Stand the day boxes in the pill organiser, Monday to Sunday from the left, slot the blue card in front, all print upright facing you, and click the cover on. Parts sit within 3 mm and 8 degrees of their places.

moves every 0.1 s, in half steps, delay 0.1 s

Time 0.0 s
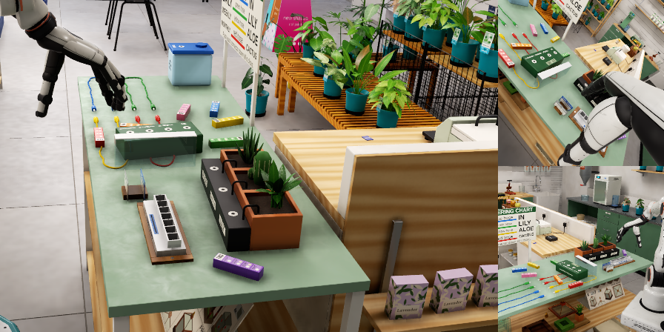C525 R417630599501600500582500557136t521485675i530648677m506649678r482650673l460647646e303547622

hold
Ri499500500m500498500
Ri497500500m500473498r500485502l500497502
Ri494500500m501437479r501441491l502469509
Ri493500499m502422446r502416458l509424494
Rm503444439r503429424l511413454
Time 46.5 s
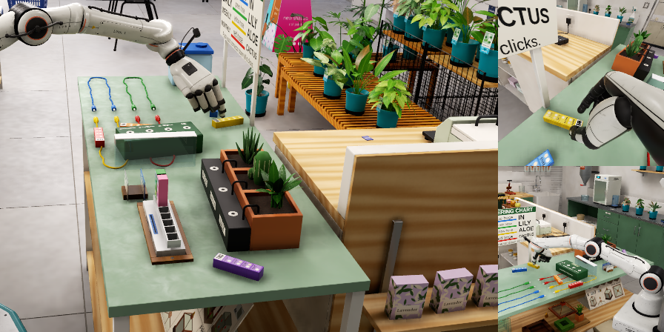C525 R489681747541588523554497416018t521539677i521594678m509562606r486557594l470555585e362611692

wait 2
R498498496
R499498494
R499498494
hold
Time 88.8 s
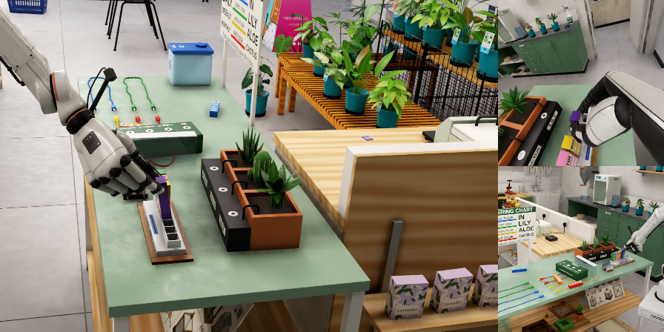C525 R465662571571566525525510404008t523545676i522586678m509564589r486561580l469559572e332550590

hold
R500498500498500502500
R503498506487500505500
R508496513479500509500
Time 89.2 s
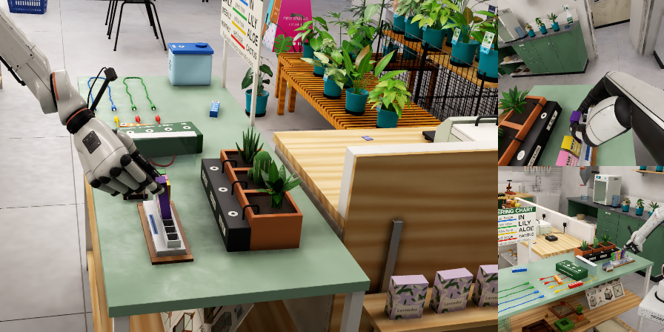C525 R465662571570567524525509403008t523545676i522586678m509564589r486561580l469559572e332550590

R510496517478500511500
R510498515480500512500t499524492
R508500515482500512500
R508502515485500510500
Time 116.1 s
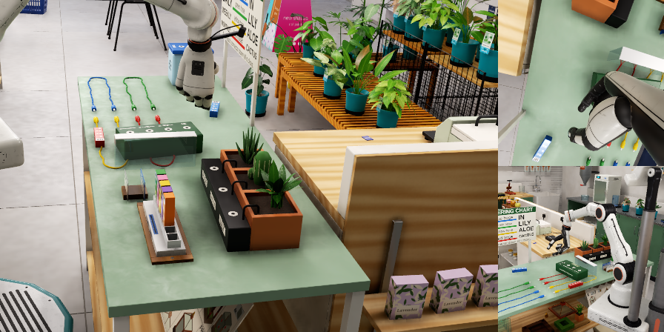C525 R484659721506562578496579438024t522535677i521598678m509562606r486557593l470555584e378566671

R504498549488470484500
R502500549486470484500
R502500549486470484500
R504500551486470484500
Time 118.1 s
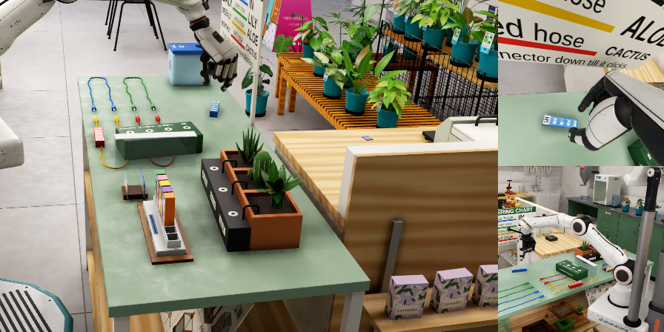C525 R486668776488598516593516468024t522535677i521598678m509562606r486557593l470555584e381584706

R498522548484470486500
R499530544481472488500
R498536538481474488500
R497542526485480492500
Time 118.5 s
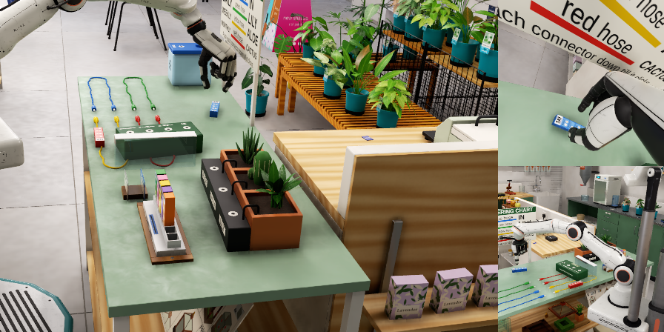C525 R487674785496600499599504489024t522535677i521598678m509562606r486557593l470555584e381591713

R499540512489486495500
R500526502494492497500
hold
hold
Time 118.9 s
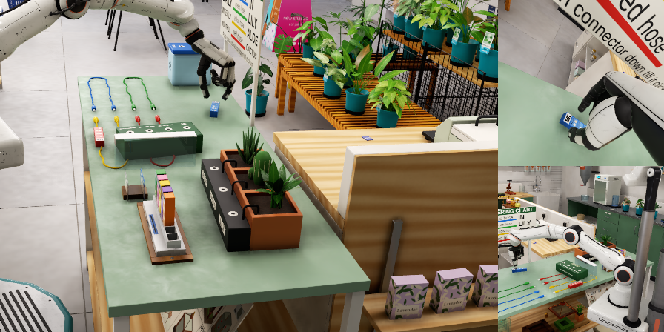C525 R487681788500600491600500498024t522535677i521598678m509562606r486557593l470555584e381597718

hold
hold
R500498496
R501498492
hold
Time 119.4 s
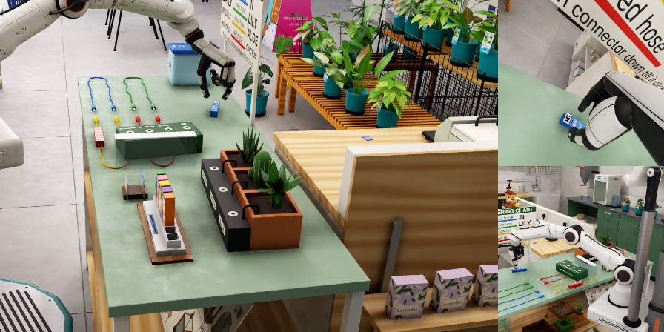C525 R487681788500600491600500498024t522535677i521598678m509562606r486557593l470555584e381596717

hold
hold
R499506508
R500516516
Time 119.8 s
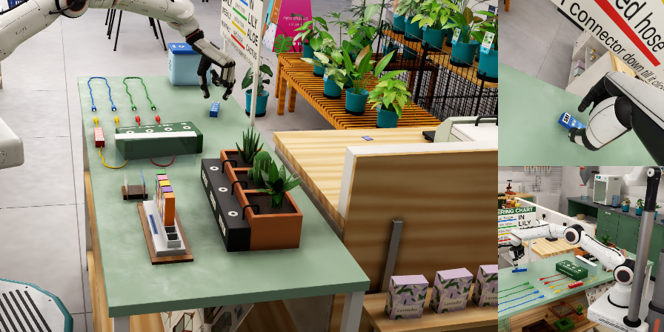C525 R487681787500600491600500498024t522535677i521598678m509562606r486557593l470555584e381596717

R502524520
R500526518
R499526512
R500522504
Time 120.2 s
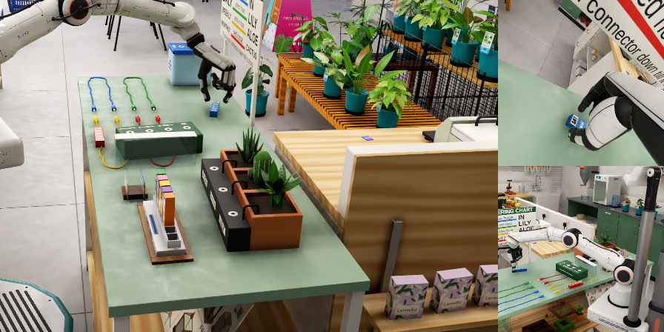C525 R487686791499600491600500498024t522535677i521598678m509562606r486557593l470555584e382603720

R500512498
hold
hold
hold
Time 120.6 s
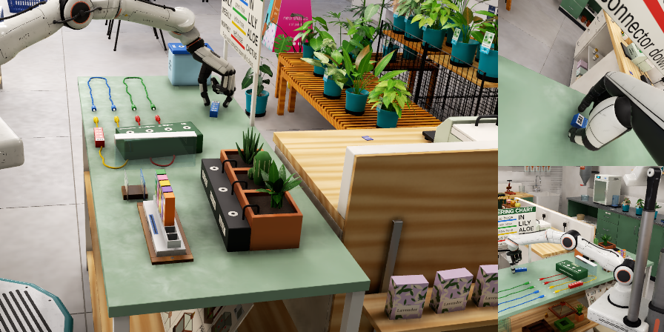C525 R488689792500600491600500498024t522535677i521598678m509562606r486557593l470555584e383605721

R498498498500502500500t500504500i500496500
Rt500506500i500494500
Ri500494500
Rt500505500i500494500
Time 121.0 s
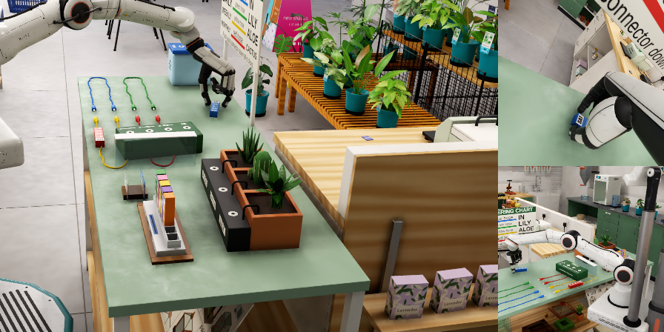C525 R487689792499600491600500497017t522539677i522594678m509562606r486557593l470555584e383605721

Rt499505500i500494500
Ri500494500
Rt500505500i501493500
Rt501505498i501494498m500500499
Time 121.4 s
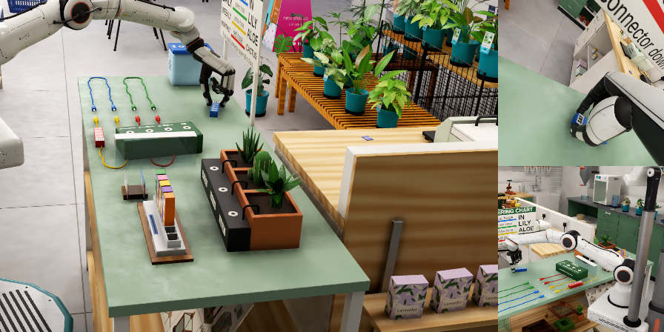C525 R487689792500600491600500497010t521544677i522589679m509562606r486557593l470555584e383605721

R498498498t501515495i502485495m500500496r500500497l500501497
Rt503524492i504477491m500499495r500500496l501501496
Rt503527491i504475491m500500495r500500496
Rm500500495r500500496l501501496
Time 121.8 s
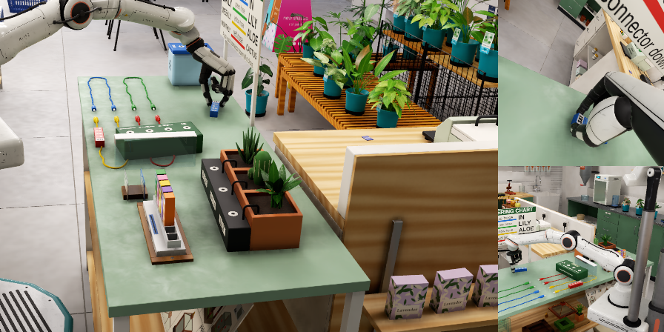C525 R487689792500600491600500497007t521545676i522586678m509562602r486557590l470556581e383605721

Rm500500495r500500496
Rm500500496r500501496l501501497
Rm500500496r500501496l500501497
R498494498m500500496r500501496l500501497
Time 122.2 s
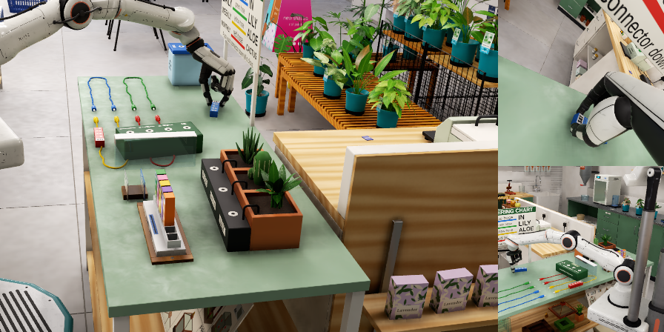C525 R487689792500600491600500497007t521545676i522586678m509562596r486558586l470557577e383605721

R495476493
R489456489m500500496r499501496l500501497
R480436482
R471432476m500501497r499502498l500501498
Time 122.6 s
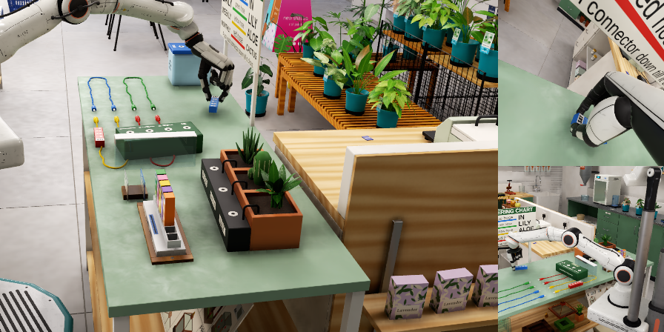C525 R486683791500600491600500497007t521546676i522586678m510562592r486559581l469559574e382601720

R467434474500500500500
R469442474
R475454477m499501499r500502499
R480466482
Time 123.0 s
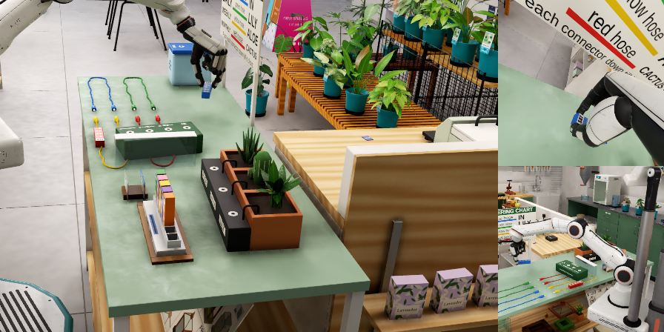C525 R479670786501600492600499497008t521546676i522586678m510563590r486560580l469559573e376586714

R489482489
hold
R498498498
hold
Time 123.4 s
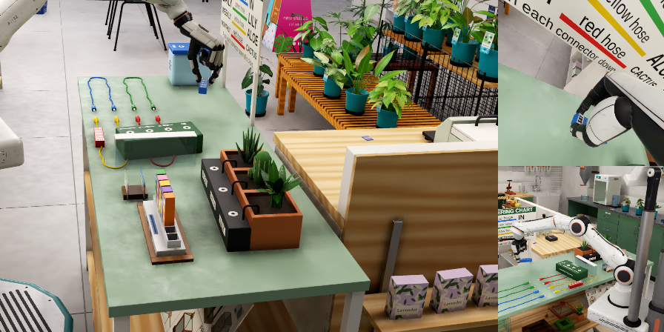C525 R478667784500600491600500497008t521546676i522586678m509564589r486561580l469559572e373582712

hold
hold
B497498500
B489493500
B477486500
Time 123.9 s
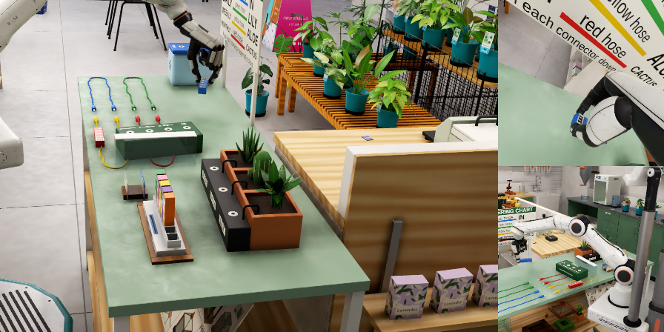C525 R477667783500600491600500497008t521546676i522586678m509564589r486561580l469559572e373582712

B465480500
B456474500
B451471500
B449470500
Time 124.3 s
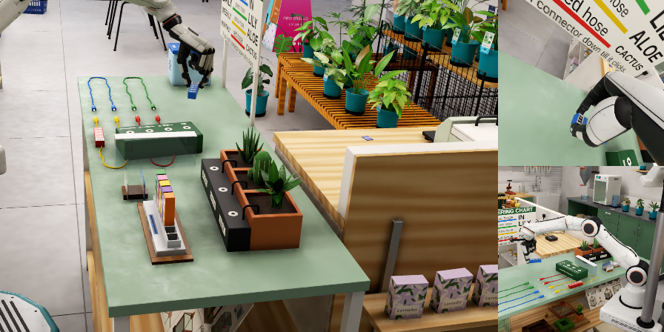C525 R469666766500600491600500497008t521546676i522586678m509564589r486561580l469559572e366581697

B450470500
B453472500
B460476500
B470482500
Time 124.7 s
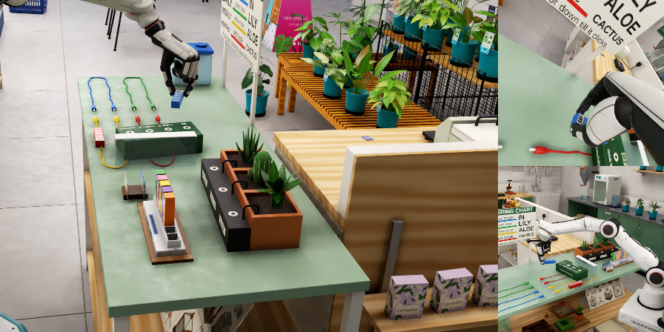C525 R459666743500600491600500497008t521546676i522586678m509564589r486561580l469559572e356582674

B481489500
B493496500
hold
hold
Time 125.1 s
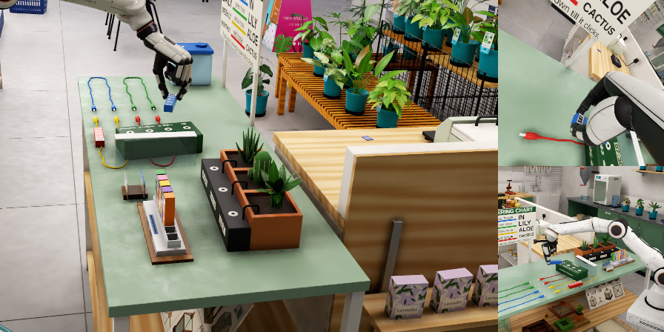C525 R456667736500600492600500497008t521546676i522586678m509564589r486561580l469559572e352582664

hold
hold
hold
hold
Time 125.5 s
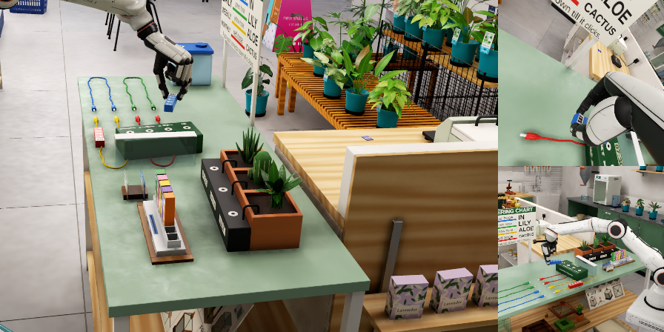C525 R456667737500600491600500497008t521546676i522586678m509564589r486561580l469559572e352582665

R499472488508500499500
R497444473516500498500
R496430445523504497500
R497438423526508499500
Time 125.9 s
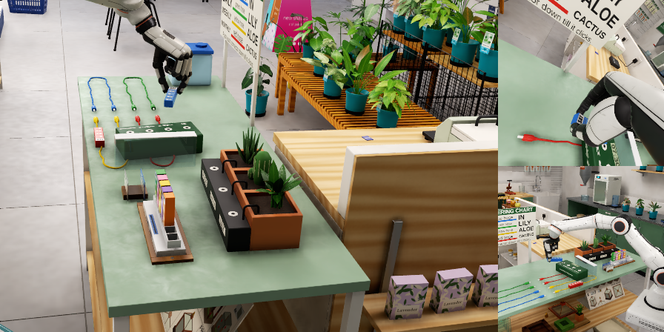C525 R455659733501600499600499497008t521546676i522586678m509564589r486561580l469559572e349576660

R499448405526510499500
R498458395526512499500
R497470391526516499500
R497478389526518499500
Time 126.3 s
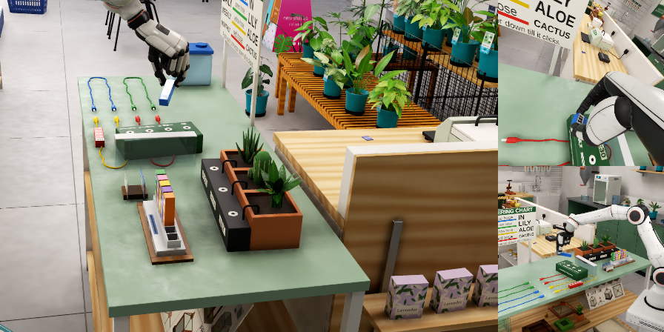C525 R456649714504598519599499488008t521546676i522586678m509564589r486561580l469559572e340561643

R495484389526520499500
R495488387527522497500
R493490390525522495500
R493494388525524495500
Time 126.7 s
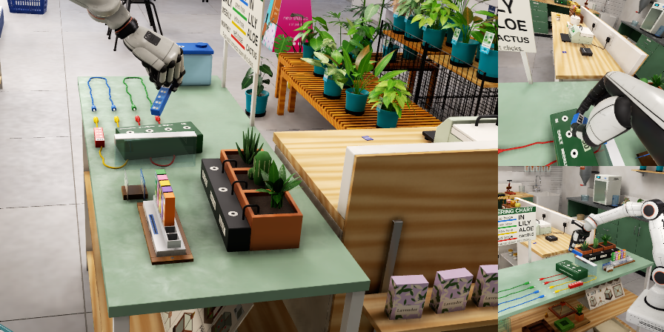C525 R455645691510592539596500473008t521546676i522586678m509564589r486561580l469559572e330552628

R493494392523524493500
R492494394523526493500
R492494396521526490500
R494494399521526490500
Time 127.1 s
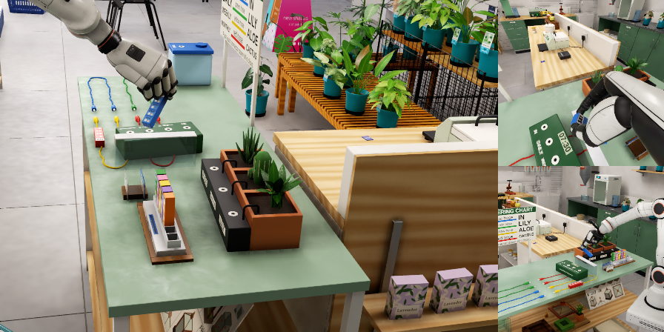C525 R455644668524582552590502456008t521546676i522586678m509564589r486561580l469559572e320548619

R494494401521526490500
R494494399522526488500
R494494399523526489500
R494494399523526489500
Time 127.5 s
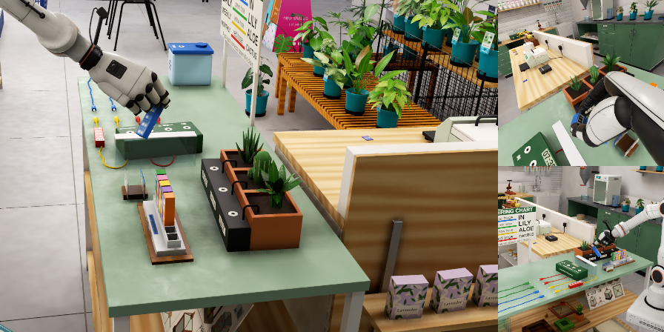C525 R455642647542569559580504440008t521546676i522586678m509564589r486561580l469559572e312547615

R494494399523524489500
R494494399523524489500
R494494399522524486500
R494494399522526486500
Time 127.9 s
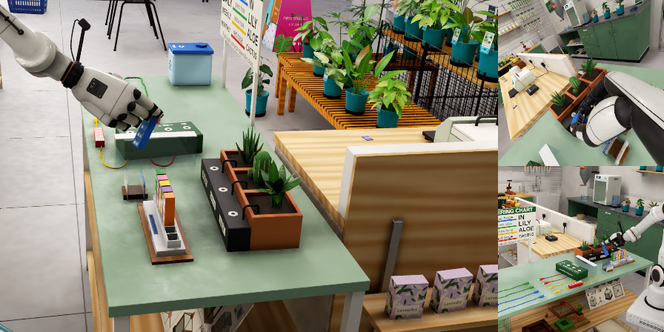C525 R454640625558553562568510428008t521546676i522586678m509564589r486561580l469559572e309547614

R496496401522526484500
R495496403520526484500
R496498399518528482500
R494498399518528482500
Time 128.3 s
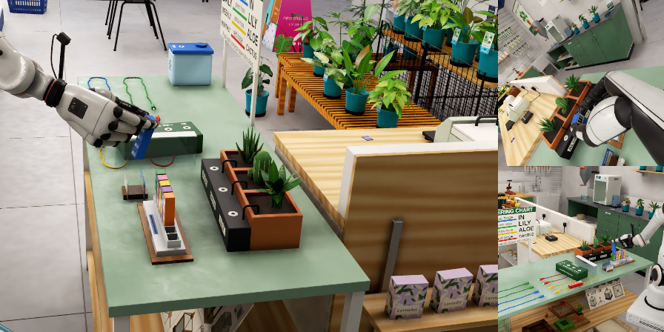C525 R454639603574535557556515418008t521546676i522586678m509564589r486561580l469559572e311547612

R496496397516528480500
R496496397515526480500
R498500397515526480500
R502502400513524479500
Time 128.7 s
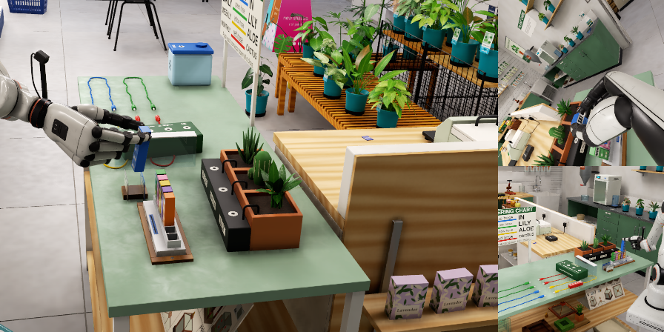C525 R454637579588517545542519411008t521546676i522586678m509564589r486561580l469559572e317548608

R506506400511524479500
R510512402509524479500
R519526408507522479500
R528538415507518479500
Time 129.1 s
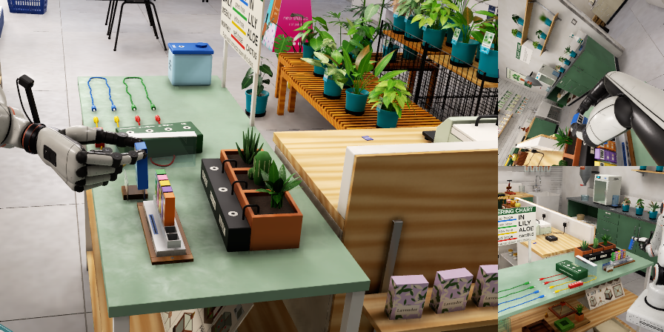C525 R455638556595500531530520407008t521546676i522586678m509564589r486561580l469559572e329552599

R539554440506512483500
R546564469506508487500
R543558495503504492500
R531546510502500496500
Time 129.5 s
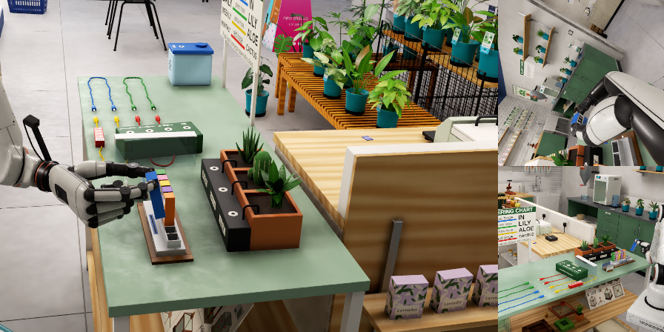C525 R464649544596487524526520406008t521546676i522586678m509564589r486561580l469559572e348564587

R517524512
hold
hold
hold
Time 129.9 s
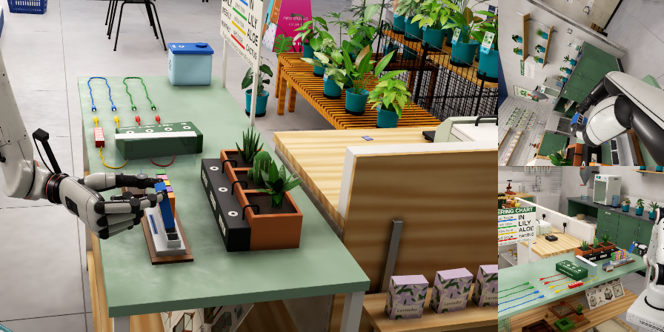C525 R467654546596486524527521406008t521546676i522586678m509564589r486561580l469559572e355569586

hold
hold
R498498504
R497498506
hold
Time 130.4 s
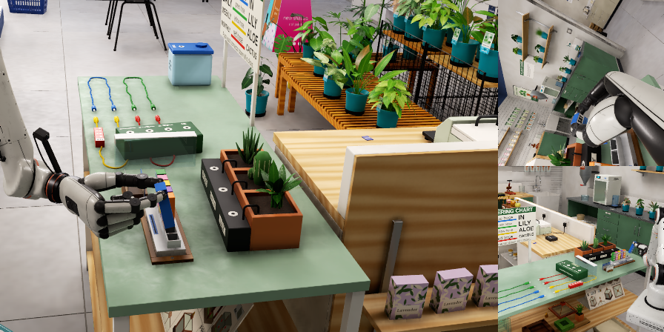C525 R467654546596486524527521406008t521546676i522586678m509564589r486561580l469559572e354569586

hold
hold
R500502514
R503506527500498500500
R504512535
